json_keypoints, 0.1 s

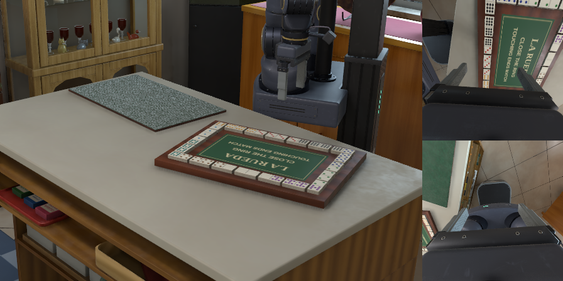R 308 3 316, 0 0 -100, 0 -100 0, 110. L -57 534 172, 0 0 -100, 13 99 0, 110. Base. Camera -447 2178 713, 32 -87 -38, -93 -35 3
{"right": {"points": [308.6, 3.3, 436.2, 308.4, 68.1, 316.1, 308.4, -61.9, 316.4]}, "left": {"points": [-56.4, 534.1, 292.2, -48.0, 598.7, 172.4, -65.4, 470.1, 172.1]}, "base": [0.0, 0.0, 0.000]}

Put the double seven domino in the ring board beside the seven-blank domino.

{"right": {"points": [308.4, 3.4, 436.2, 308.3, 68.3, 316.1, 308.3, -61.7, 316.3]}, "left": {"points": [-54.2, 528.4, 292.2, -45.5, 592.3, 172.0, -62.9, 463.8, 172.4]}}
